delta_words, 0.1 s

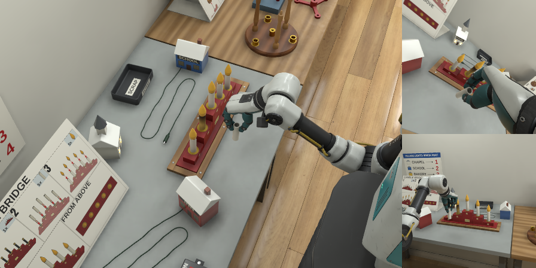R 100 1087 815, -3 100 0, -91 -3 40, 11, tips 15 32 125, 23 59 126, 6 58 125, -10 43 56, -22 42 51. Base. Camera 1236, 0 81 59, 100 0 0

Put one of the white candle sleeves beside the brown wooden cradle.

R right 1 down 52 near 1 tipaway 0 close 11t501518494i499491496m500493497r500499500l500500500 B500500500
